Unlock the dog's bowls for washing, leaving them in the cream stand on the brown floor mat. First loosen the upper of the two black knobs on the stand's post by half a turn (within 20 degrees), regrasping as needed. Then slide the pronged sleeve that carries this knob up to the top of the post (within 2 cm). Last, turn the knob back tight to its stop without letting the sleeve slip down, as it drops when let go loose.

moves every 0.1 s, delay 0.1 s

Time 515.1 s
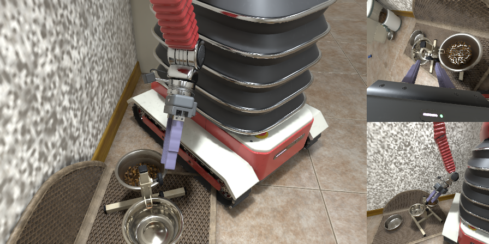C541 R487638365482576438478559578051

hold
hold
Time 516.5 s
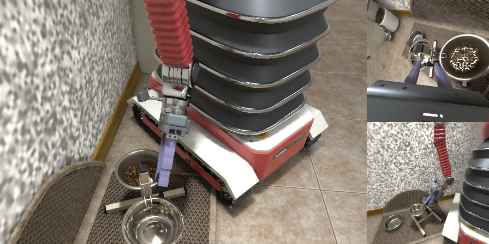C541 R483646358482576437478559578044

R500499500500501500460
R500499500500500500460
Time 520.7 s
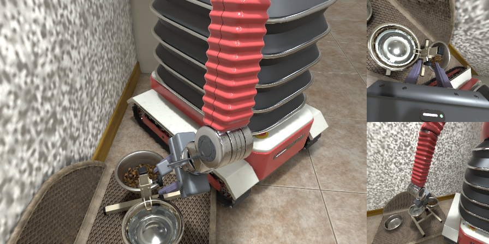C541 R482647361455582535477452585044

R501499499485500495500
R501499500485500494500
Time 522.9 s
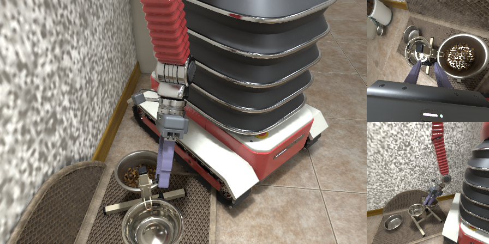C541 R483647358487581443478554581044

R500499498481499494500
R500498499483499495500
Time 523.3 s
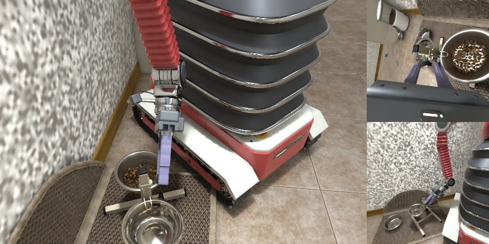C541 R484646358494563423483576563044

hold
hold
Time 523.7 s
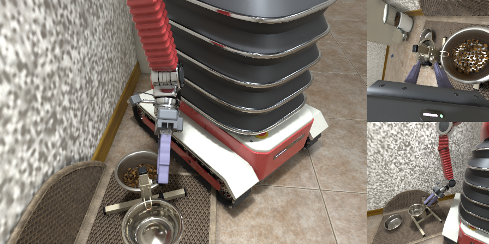C541 R484646358495561421484578561044

R499499495500499500497
hold
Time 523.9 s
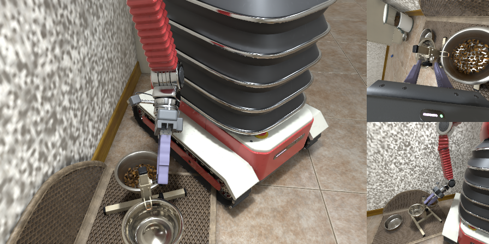C541 R483646357495561421484578561044

hold
hold
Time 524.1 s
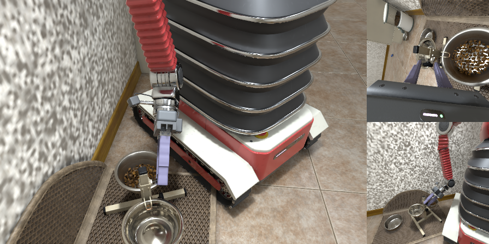C541 R483646357496561421483578561041

R500499500500501500497
hold
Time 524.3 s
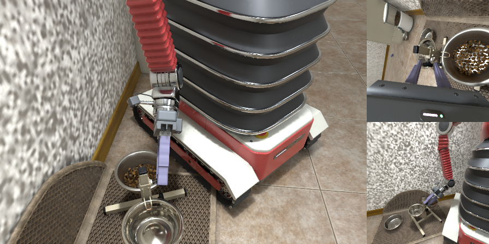C541 R483646357495561421483578561038

R500499500500500500497
hold
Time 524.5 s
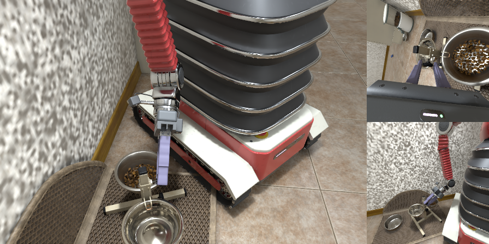C541 R483646357495561421484578561035

R500499500500500500497
hold
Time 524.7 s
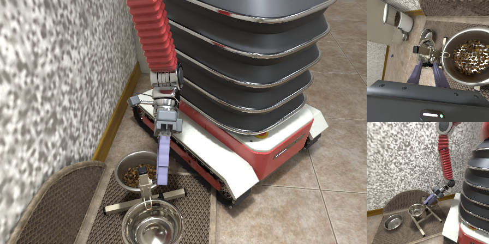C541 R483646357495561421484578561032

R500499500500500500497
hold
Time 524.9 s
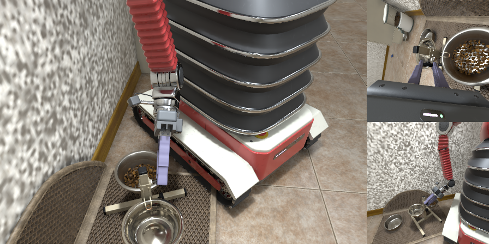C541 R483646357495561421484578561032

R500499500500500501500
R500499500502501502500
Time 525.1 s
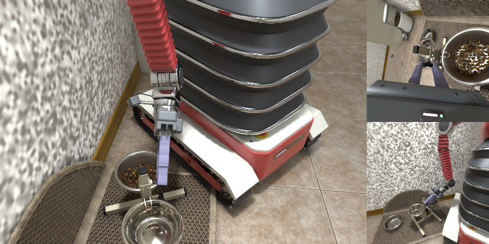C541 R483646357495561421484578561032

R500499500504503504500
R499500500508505507500
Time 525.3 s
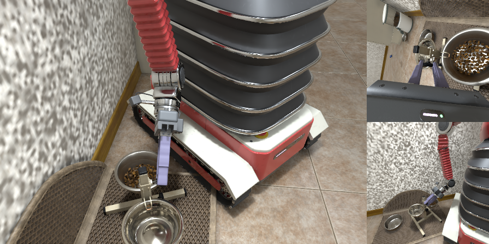C541 R483646357491563423483575563032

R499500500511506510500
R499500500512507511500
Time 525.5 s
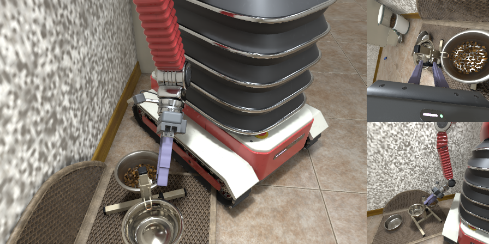C541 R483646357486567427481571568032

R499500500512507512500
R499499500512506512500
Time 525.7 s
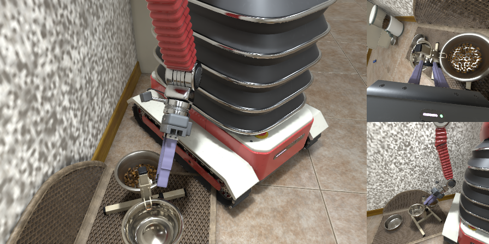C541 R483646357476571434479562575032

R500499500512505513500
R500499500511503513500
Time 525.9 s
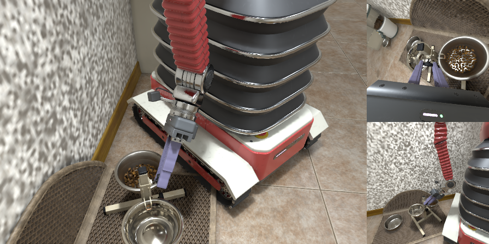C541 R482646357466574442477553582032

R500499500511501514500
R500499500512499514500
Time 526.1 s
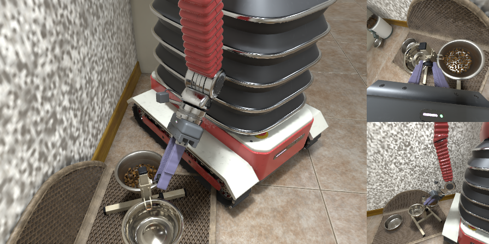C541 R482647357458575450474543586032

R500499500512497513500
R500499500513496512500
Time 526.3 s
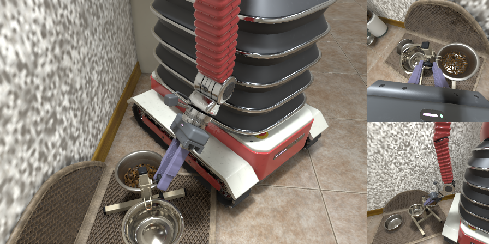C541 R482647358450575457470532590032

R500499500514495511500
R500498500515493509500
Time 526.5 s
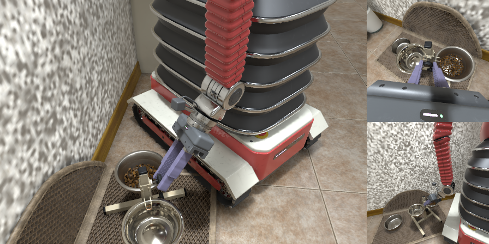C541 R482647358443575465465517592033

R501498500516492507500
R501499500516492505500
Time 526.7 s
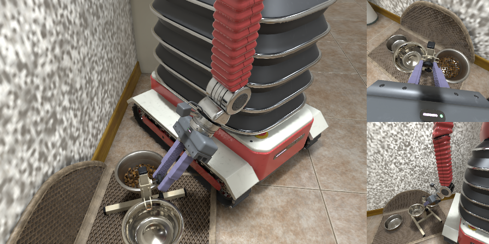C541 R481647358441575470462507592033

R501499500516492505507
R500499500516492505500
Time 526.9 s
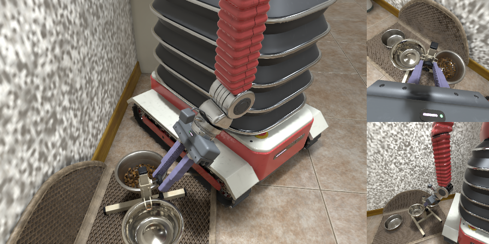C541 R481647359440576477458494590033

R500499499517492505500
R500498499517492504500
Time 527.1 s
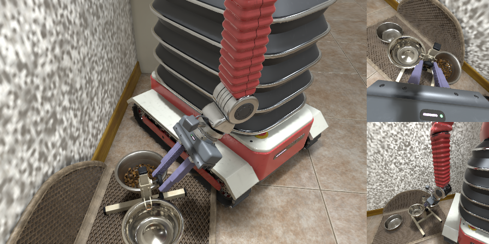C541 R481647359438576484454481587033

R501498499516492504500
R500498498516492504500
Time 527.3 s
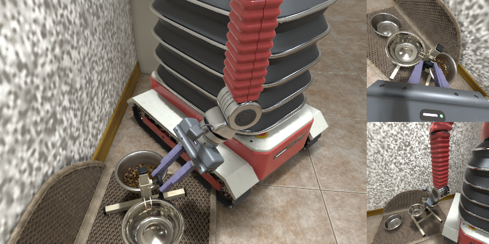C541 R481647359436576491451469582033

R500499498517492503500
R500498498517492503507
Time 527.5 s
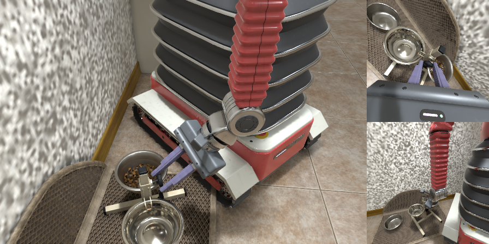C541 R481647360434575498449457575034

R500498498517492503500
R500498497517492503500
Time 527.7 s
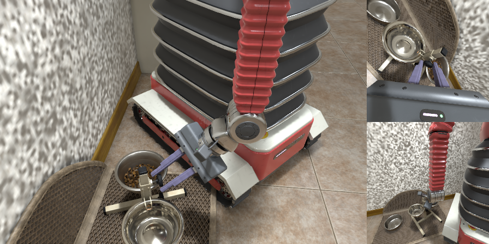C541 R481646360432573504447447566034

R500498497517492502500
R500498497517493502500
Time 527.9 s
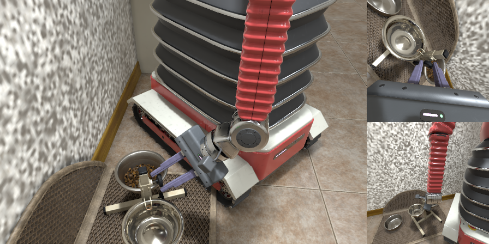C541 R481646360430570512445436553034

R500498498516493502500
R500498498513494501500
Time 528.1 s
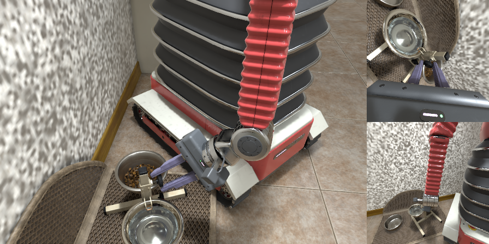C541 R481646360429568517444430545033

R500498498508496500500
R500495498504498500500
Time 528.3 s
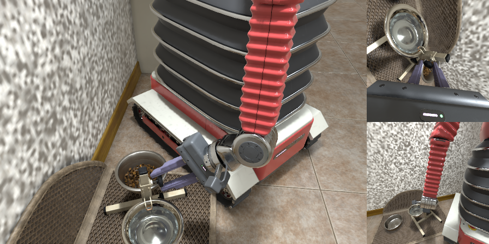C541 R481646360428566521443426537033

R500492498
R501487498
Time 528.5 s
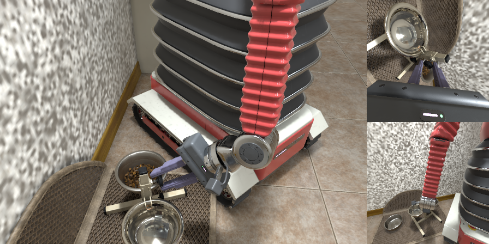C541 R481645360428566522443426534033

R501483498
R501482498
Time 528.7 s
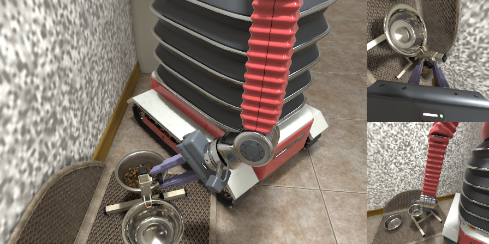C541 R481642360428566521443426534033

R500483498
R500486498
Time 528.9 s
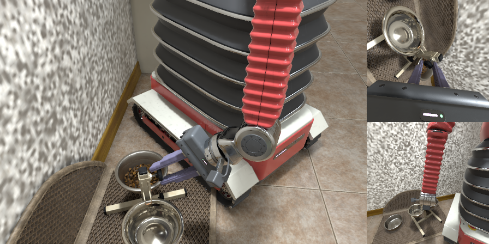C541 R481639360428566521443426534033

R500490498
hold
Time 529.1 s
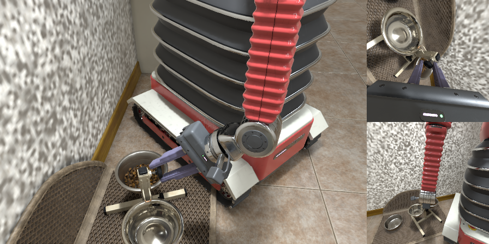C541 R481637360428566521442426534033

hold
hold
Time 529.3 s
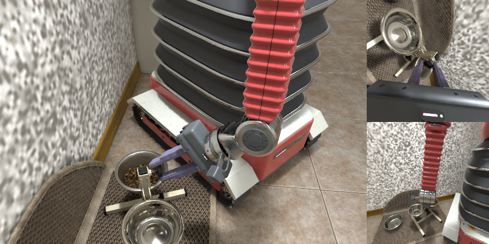C541 R481636360428566521442426534033

R501498498497501500500
R501498498493502499500
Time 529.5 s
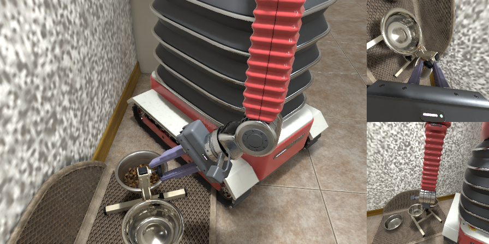C541 R481636360428566521443426535033

R501499498488503499500
R501499498485505499500
